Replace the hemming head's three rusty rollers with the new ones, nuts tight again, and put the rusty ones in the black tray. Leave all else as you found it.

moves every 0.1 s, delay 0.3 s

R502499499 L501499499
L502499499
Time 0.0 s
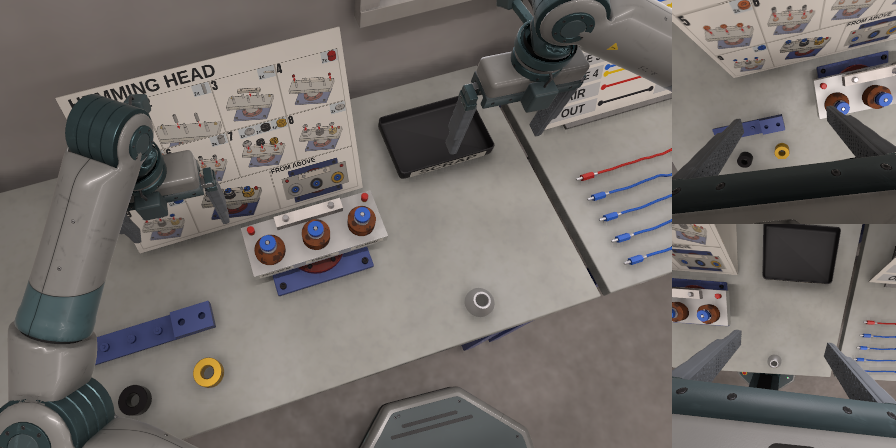C568 R563663355500600500597500523128e640630340 L441680325500600500597500524128e423649250

hold
R503499499 L503498500 B500502500
R504499500 L504498500
R504499500 L504499500 B500503500
R506499500 L506499500 B500504500
R507499500 L507498500 B500505500
R507499500 L507498500 B501505500
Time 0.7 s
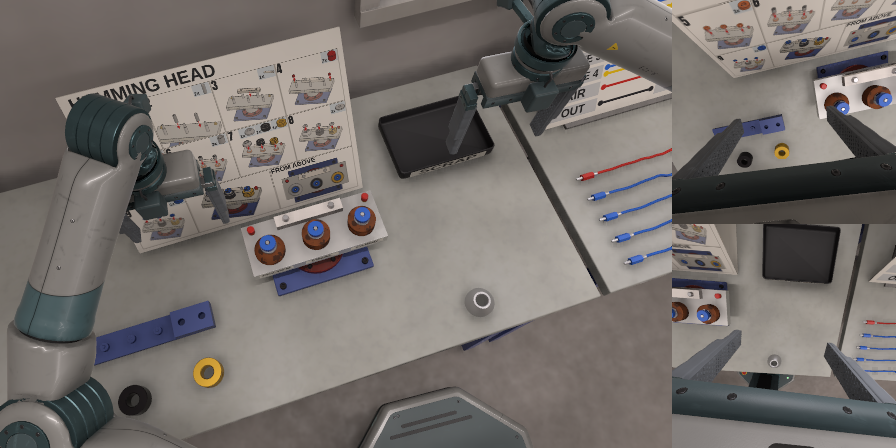C568 R563663355500600500597500523128e640630340 L441680325500600500597500524128e422649250

R508499500 L508498500 B501505500
R509500501 L509499501 B500506500
R510500500 L510499501 B500507500
R510499500 L510499500 B500508500
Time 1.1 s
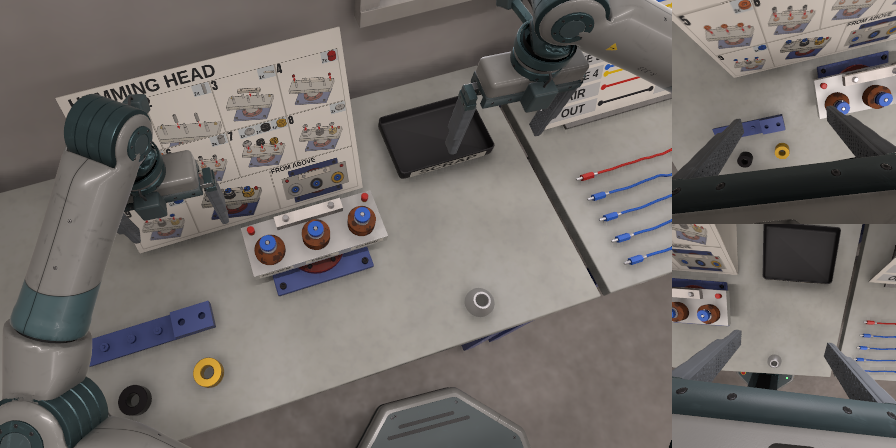C568 R563663355500600500597500523128e639631340 L440680325500600500597500524128e421649250

R510499500 L511499500 B501509500
R511499501 L512499501 B501509500
R512499501 L513499502 B501510500
R514499502 L514499502 B500510500
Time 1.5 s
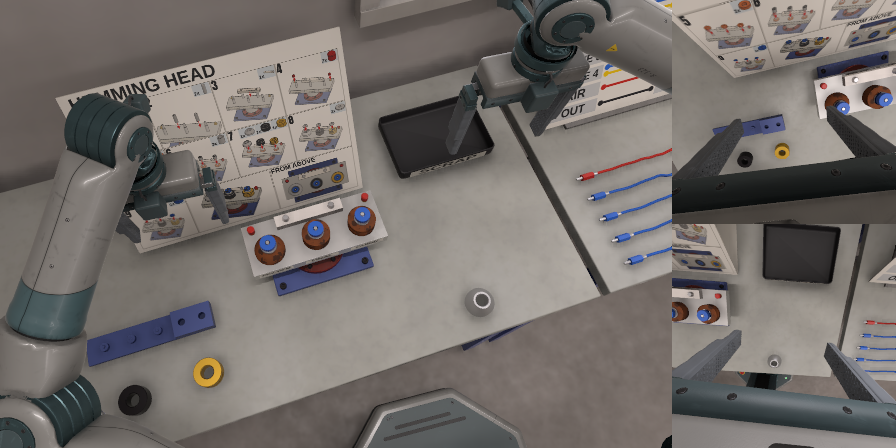C568 R563663355500600500597500523128e639631339 L440680325500600500597500524128e418649251

R515499501 L514498501 B500511500
R515499501 L514498501 B500511500
R515499501 L515498502 B501512500
R515500502 L516499502 B501512500
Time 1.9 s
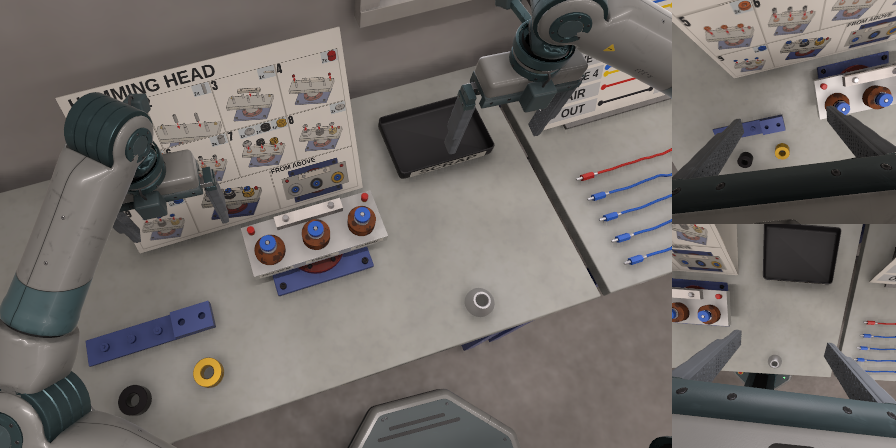C568 R563663355500600500597500523128e638632338 L440680325500600500597500524128e415649252

R517500503 L517500502 B501513500
R518500502 L517499502 B501514500
R518499502 L517499502 B501514500
R518499502 L517499502 B501514500
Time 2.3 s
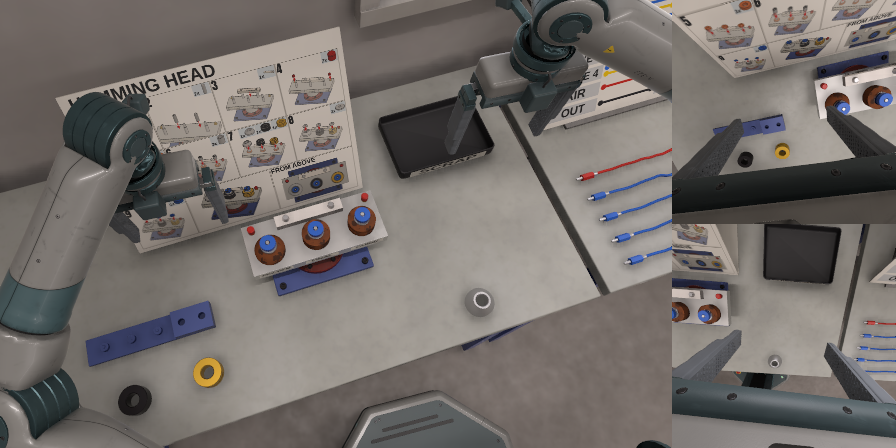C568 R563663355500600500597500523128e637633337 L440680325500600500597500524128e410648254

R518499502 L519499502 B501515500
R519499502e515500497 L520498502 B501516500
R519499502e516499496 L519499502 B500516500
R519499502e515499496 L519499502 B500516500
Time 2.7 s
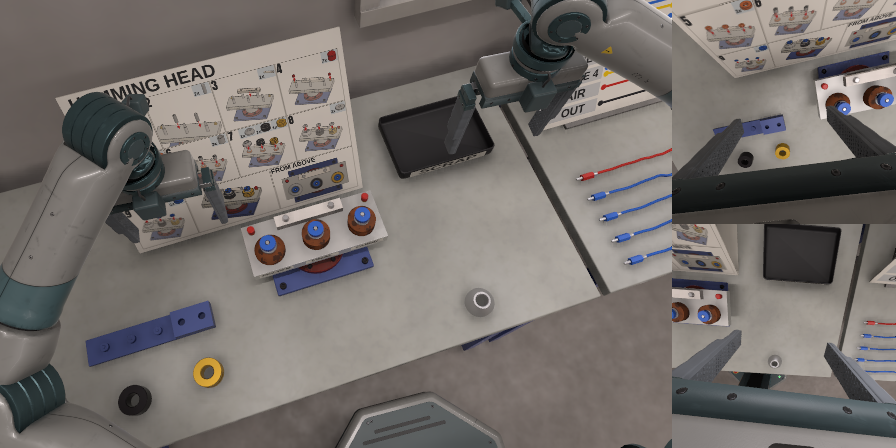C568 R563663355500600500597500524128e637633335 L440680325500600500597500524128e407648255

R521499502e516501496 L520499502 B501516500
R521499503e515501496 L521498503 B501516500
R521499504e515501496 L521499504 B501516500
R520499503e514501496 L521499503 B501517500
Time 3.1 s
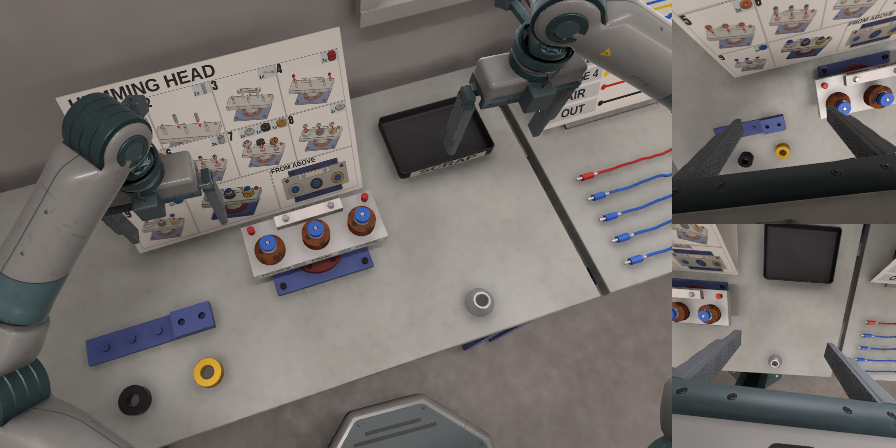C568 R563663355500600500597500524128e636633332 L440680324500600500597500524128e402648257

R521498502e514501496 L521499502 B501517500
R521499502e515500495 L521499502 B501517500
R521499503 L521499503 B501518500
R522500503 L522499503 B501518500
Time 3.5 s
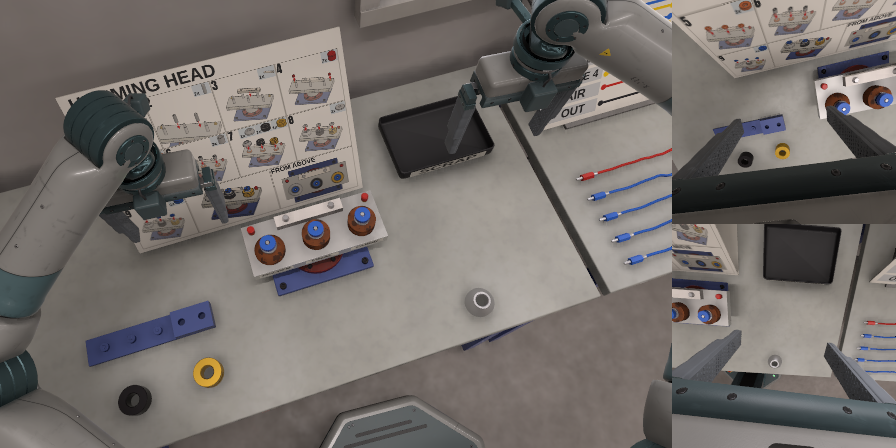C568 R563663355500600500597500523128e635633330 L440680325500600500597500524128e398647260

R521499503 L521499503e510496513 B501518500
R521499503e515501494 L522499503e510496513 B501518500
R522499503e515499494 L522499503e511496512 B501518500
R521499502e515499493 L521499503 B501517500
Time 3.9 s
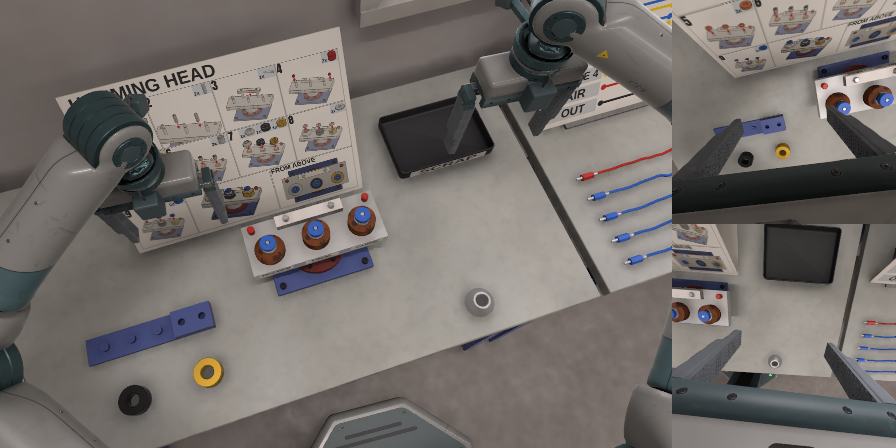C568 R563663355500600500597500524128e633633326 L440680325500600500597500524128e393647263

R521499502e514502494 L521499503 B501517500
R521499503e513501494 L521499503 B501518500
R521499503e513501494 L522499503 B501518500
R521499503e513500493 L520499502 B501517500
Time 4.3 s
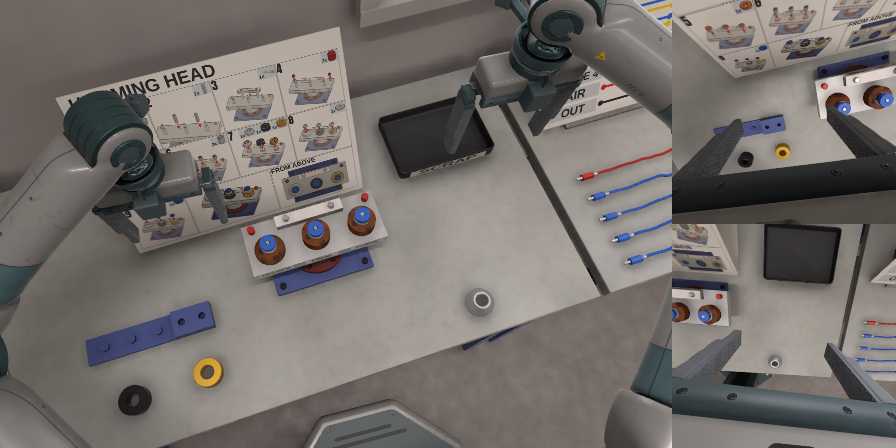C568 R563663355500600500597500523128e632633322 L440680325500600500597500524128e389645265

R521499502e512501494 L521499502 B501517500
R521499502e511500494 L521499502 B500517500
R520499502e511501494 L520499503 B500517500
R519499502e511501494 L519499502 B501517500
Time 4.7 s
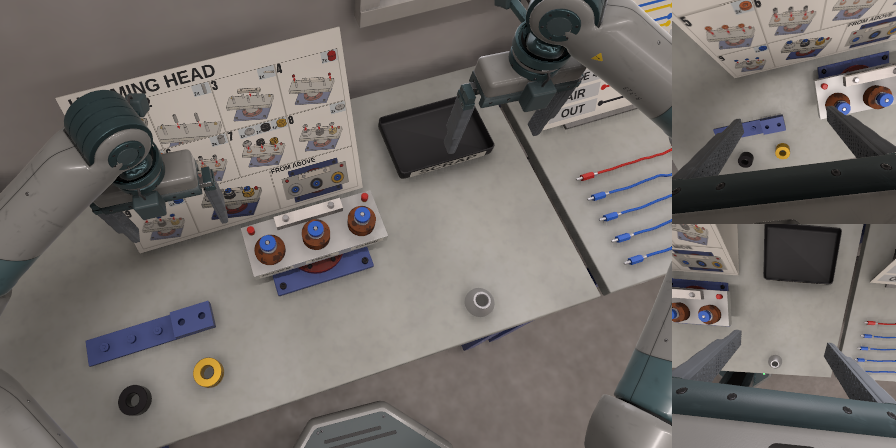C568 R563663355500600500597500524128e630633318 L440680325500600500597500524128e385644268

R519499503e510501494 L519499503 B501517500
R518499503e510500494 L519499503 B501516500
R519499503e510499493 L518500502 B501515500
R519498502 L519499502 B501515500
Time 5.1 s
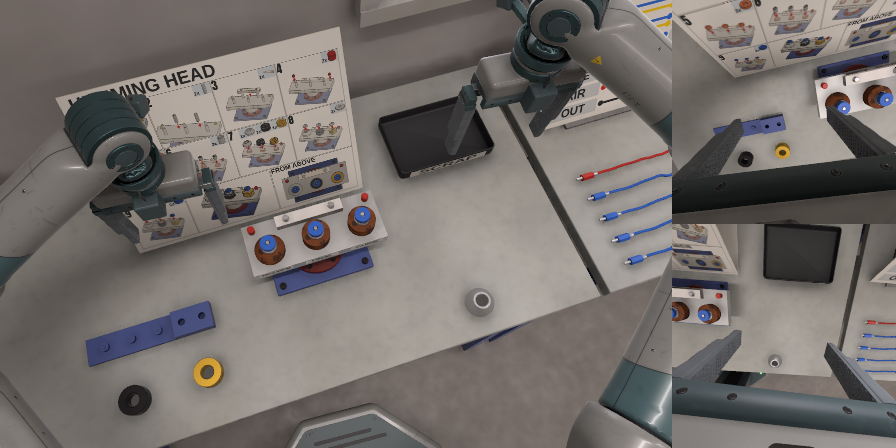C568 R563663355500600500597500523128e628633314 L440680324500600500597500524128e382644271

R518499502 L518499502 B501515500
R517499501 L517499502 B501515500
R516499502 L516499502 B501514500
R516499502e507500495 L516499502 B501514500
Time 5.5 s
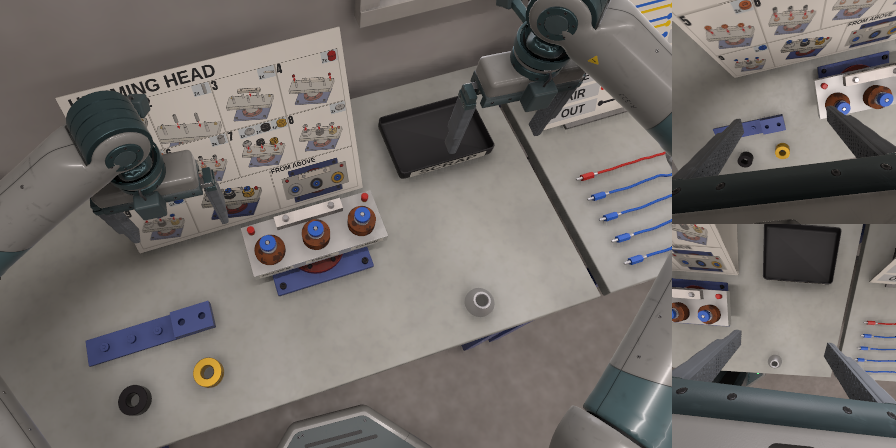C568 R563663355500600500597500523128e624633309 L440680325500600500597500524128e379643274

R515499502e506498495 L516499502 B501513500
R515499501e506498495 L515499501 B500513500
R514498501e505499496 L514499501 B500512501
R513499500 L513499501 B501512500
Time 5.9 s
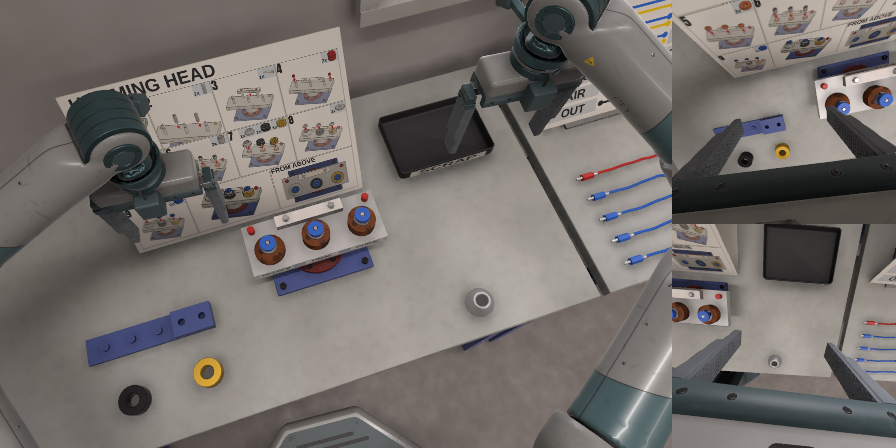C568 R563663355500600500597500523128e622634307 L440680325500600500597500524128e377642276

R512499501 L512499501 B501511500
R512500502 L512500502 B501511500
R511499501 L512500501 B500510500
R511498500 L511499500 B500509500
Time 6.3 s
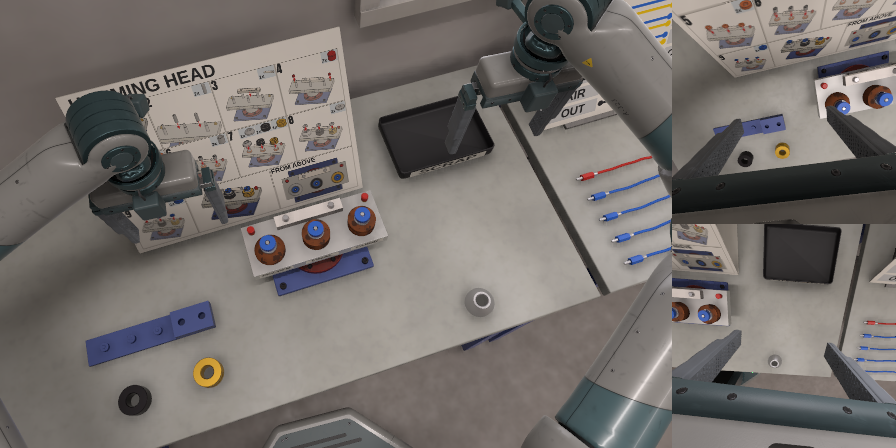C568 R563663355500600500597500523128e620633304 L440680325500600500597500524128e376642278

R510498500e503498497 L510499500 B500508500
R510499500e503498497 L509499500 B501508500
R508499501e502497497 L508499501 B501508500
R507499501 L507500501 B500507500
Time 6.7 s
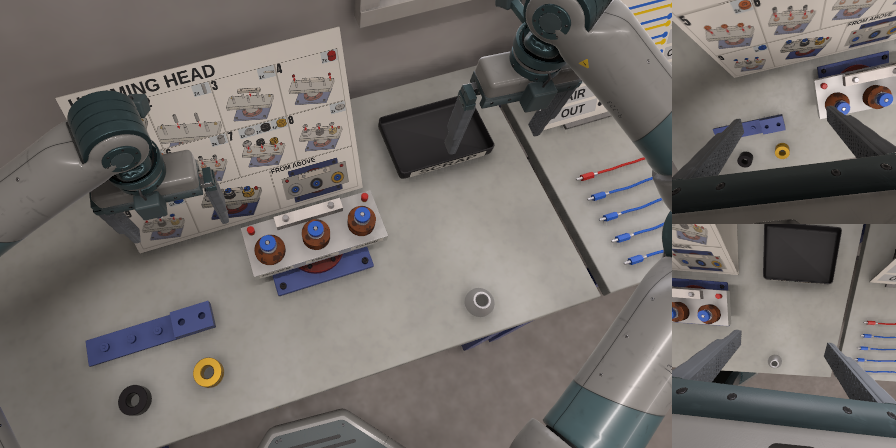C568 R563663355500600500597500524128e617634302 L440680325500600500597500524128e375641279

R505498500 L506499500 B500506500
R506498499 L506499499 B500505500
R506499499 L506499499 B500505500
R504499500 L504499500 B500504500
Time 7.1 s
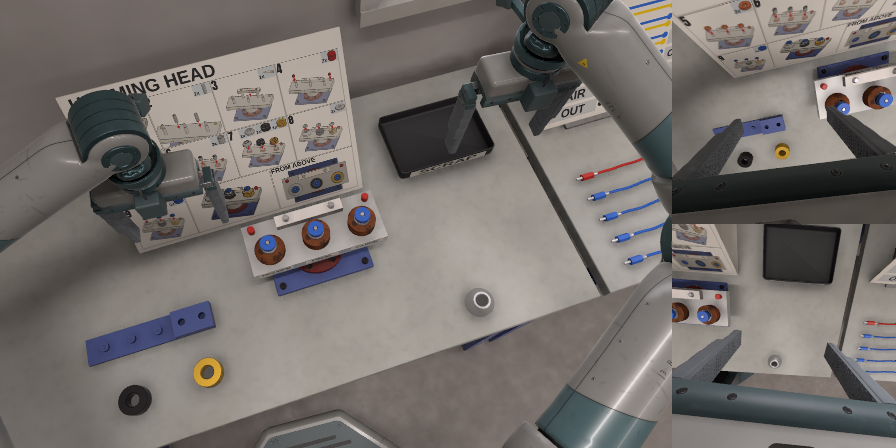C568 R563663355500600500597500523128e616633299 L440680325500600500597500524128e374641280

R503499499 L503499500 B501503500
R502499499 L502499499 B501503500
R502499499
L501499498
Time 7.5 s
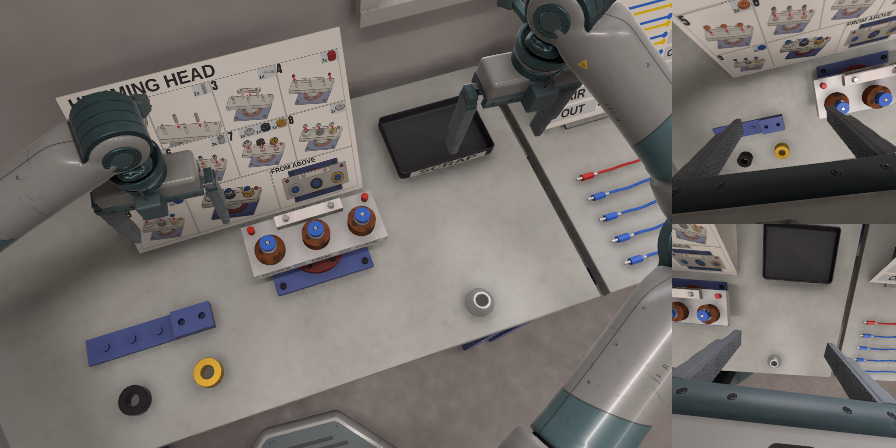C568 R563663355500600500597500524128e615633298 L441680325500600500597500524128e374641281

R500498498
hold
hold
hold
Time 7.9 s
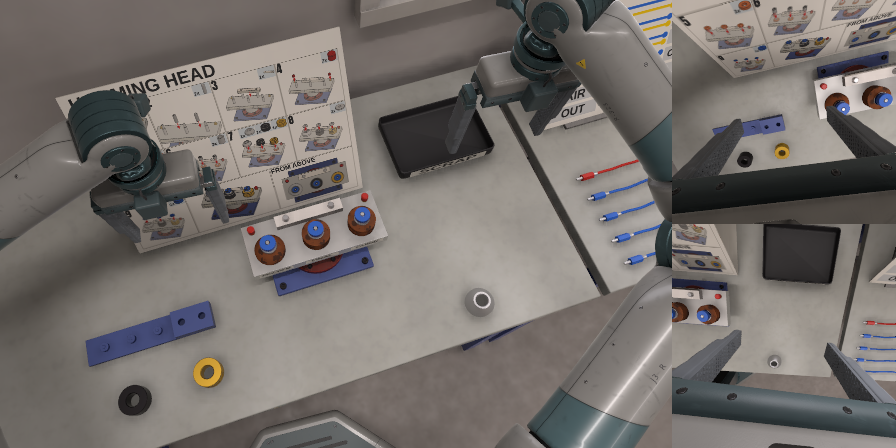C568 R564663355500600500597500524128e614633298 L441680325500600500597500524128e374641281

L500500499
L504502498500503500500e504498502
L510505499500506500460e506497503
L519510499500511500460e511489504
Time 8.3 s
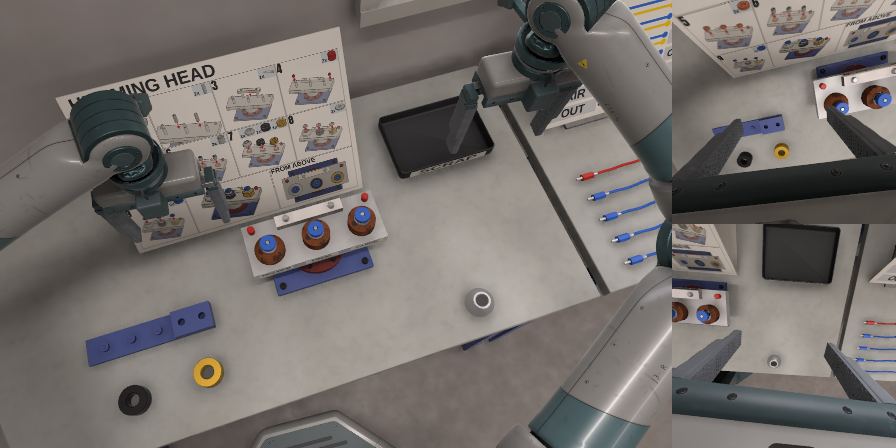C568 R564663355500600500597500523128e614633298 L441680325500600500597500524128e374641281

L527514499501515500460e515484505
L533518499501518500460e521485508
L536519499500520500460e524496512
L538521500500521500483e528507516
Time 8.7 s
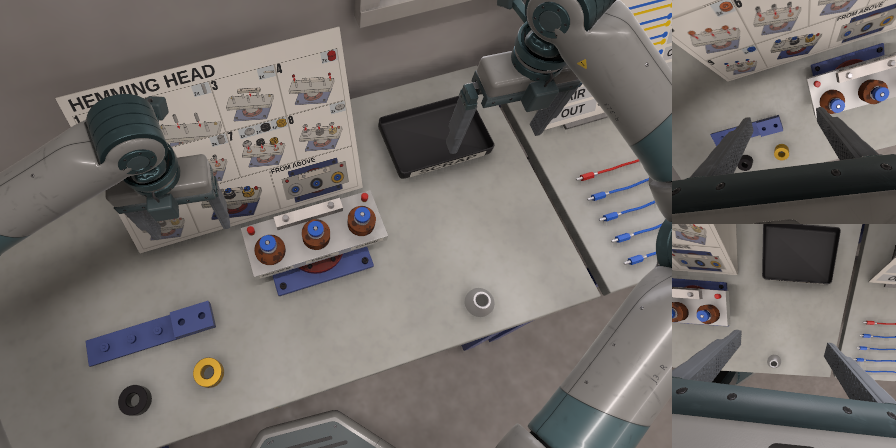C568 R564663355500600500597500524128e614633298 L447683325500600500599500512088e377637282

L538521500500521499500e529513517
L537521500500520499500
L534518499500518499500
L526514499501514500500
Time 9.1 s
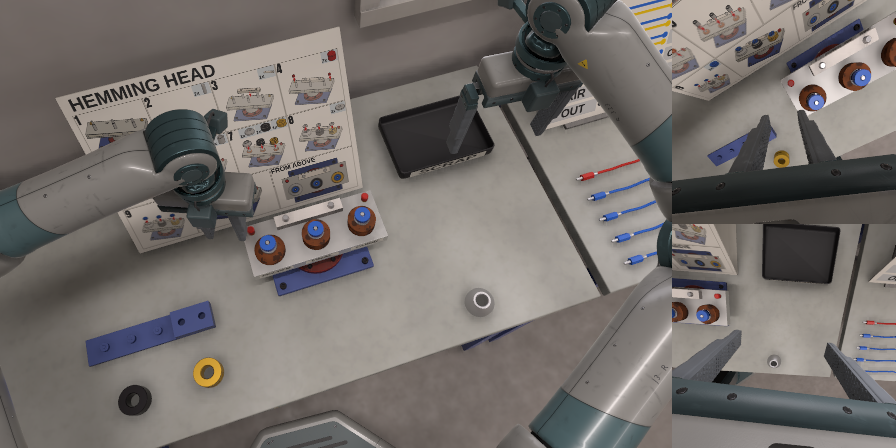C568 R564663355500600500597500523128e614633298 L459690325499600500600501490042e384636285

L518510499501510500500
L510504499501506499500
L504501499
hold
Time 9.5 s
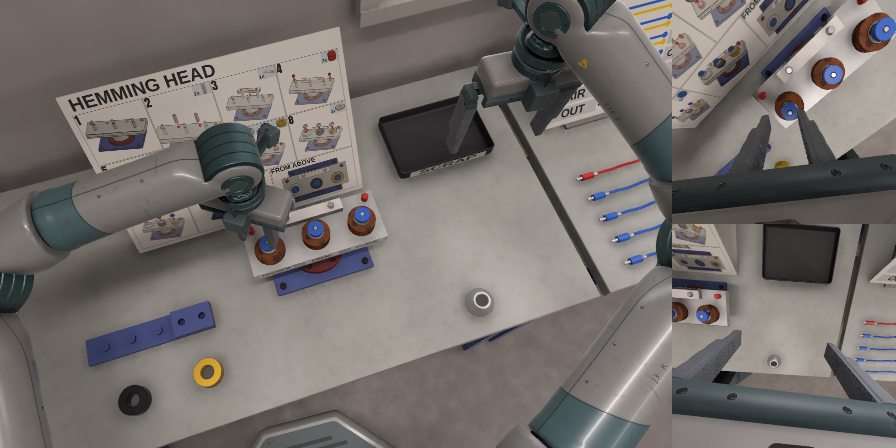C568 R564663355500600500597500524128e614633298 L470696325499600500595501470042e393640290

L499499498500500500500
hold
L499500499
L499505499
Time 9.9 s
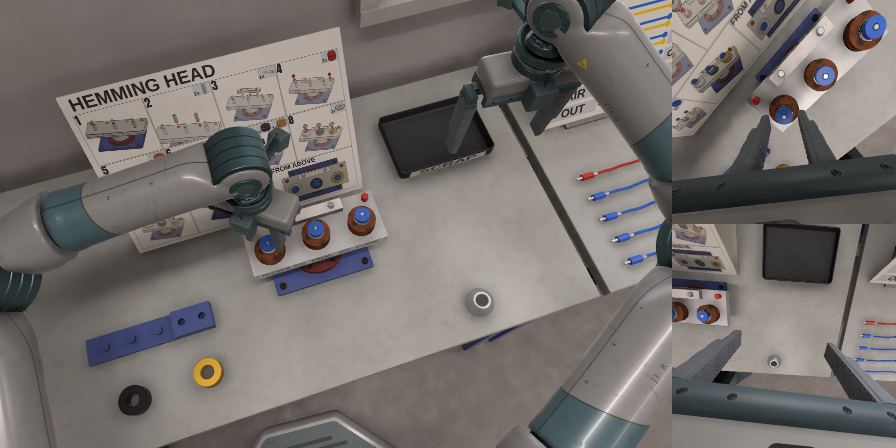C568 R564663355500600500597500524128e614633298 L472697325500600500594500466042e395641291

L499511499
L499514498
L499515499500504500500
L499510499500523500500
L499504499500544500500
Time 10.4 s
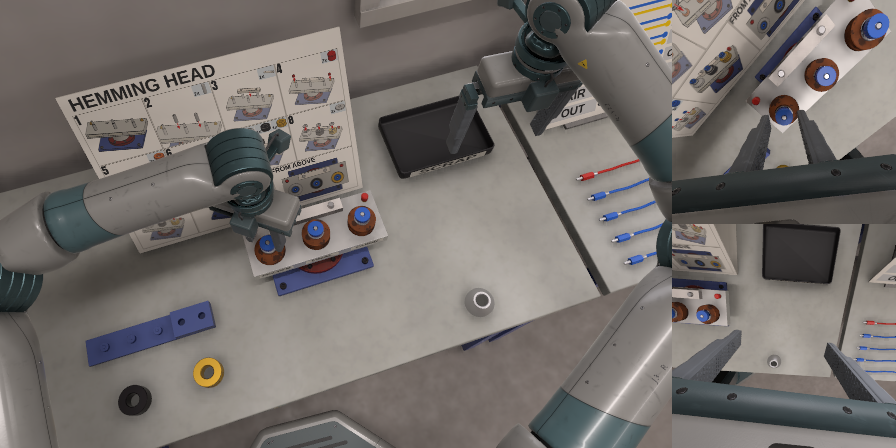C568 R564663355500600500597500523128e614633298 L472700326500600500594500466042e395643292

L500500498500559500500e503506502
L500499498500564500500
L500499498500566500500
L499499499500566500500
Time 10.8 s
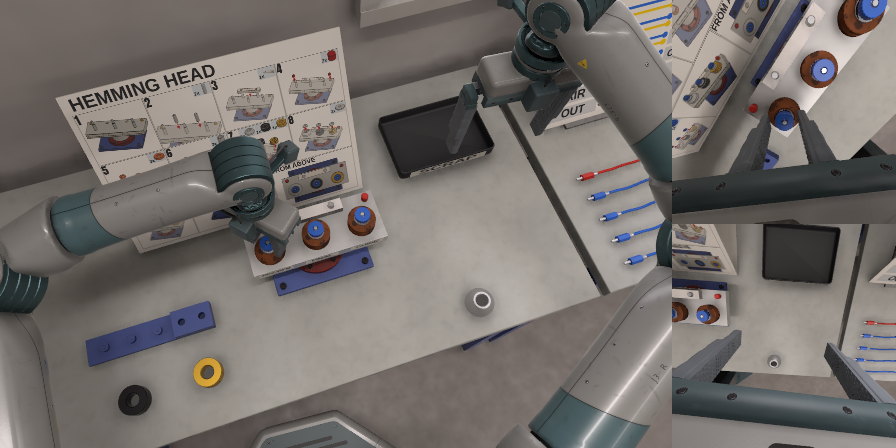C568 R564663355500600500597500524128e614633298 L472703326500600500583500444042e394646292

L499499499500566500500
L499499499500566500500e502504501
L500499499500566500500
L499499499500566500500
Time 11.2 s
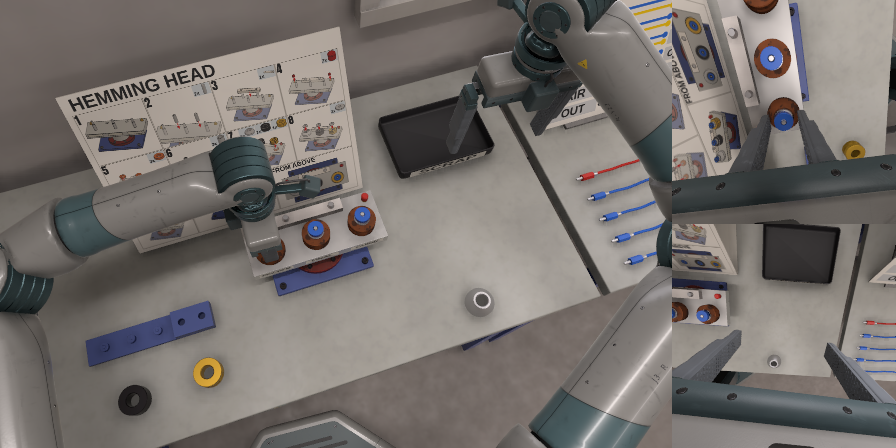C568 R564663355500600500597500524128e614633298 L472703325500600500518500402042e395648292

L499499499500566500500
L499500498500566500500
L500499498500566499500e501506501
L500499498500566499500e501495500
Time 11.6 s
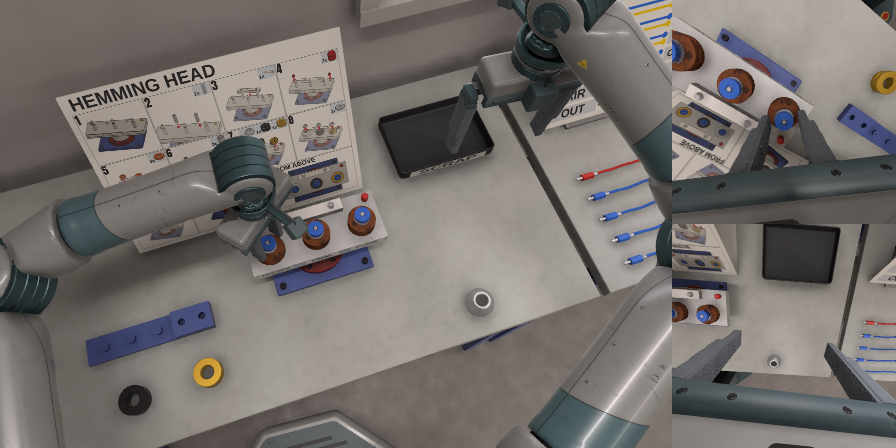C568 R564663355500600500597500524128e614633298 L472703326500600500440500420042e395650293

L499499499500566500500e498488498
L499499499500566500500
L499499499500566500500
L499499499500563499500e501505501
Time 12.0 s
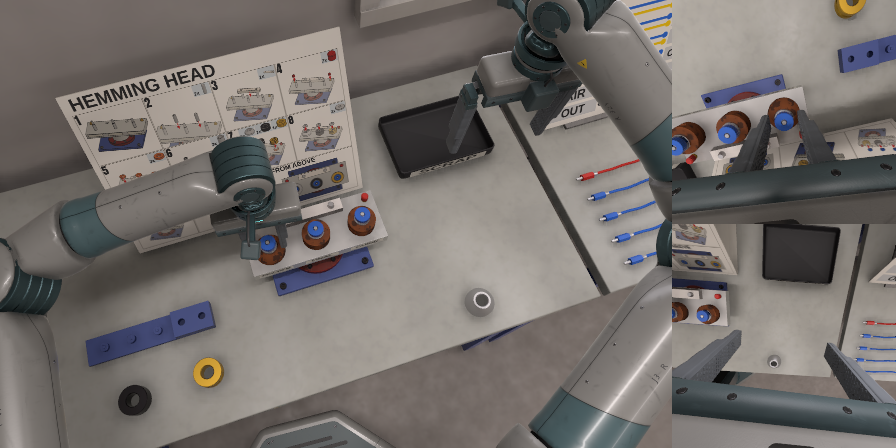C568 R564663355500600500597500524128e614633298 L472703325500600500401500489042e395651293

L499499499500548499500
L499499499500531500500
L500499498500515500500
hold
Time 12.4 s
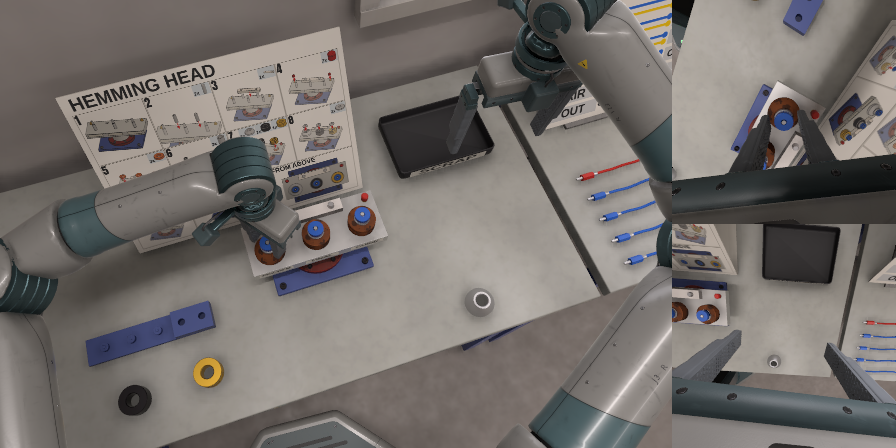C568 R564663355500600500597500523128e614633298 L472703326500600500423500564042e395650293

hold
L499499499500500500478
hold
hold
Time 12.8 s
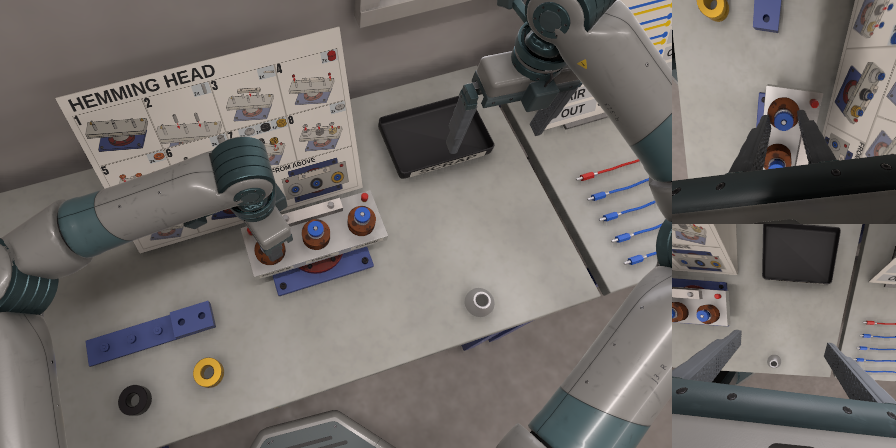C568 R564663355500600500597500524128e614633298 L472703325500600500444500583042e395650293

hold
L499499499500498500500
L499499499500489500500
L499499499500477500490
L499499499500460500500
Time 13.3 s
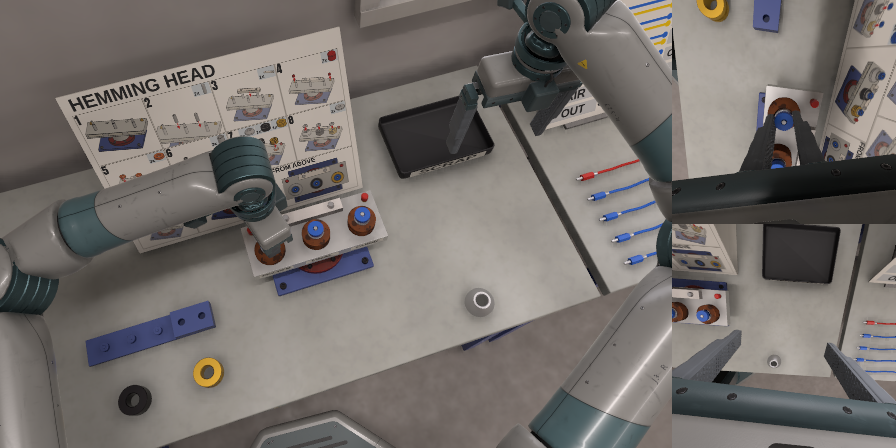C568 R564663355500600500597500523128e614633298 L472703325500600500444500583026e395650293

L499499499500447500500e501496500
L499499499500439500500
L499499499501437501500
L499499499501436501500e500493499
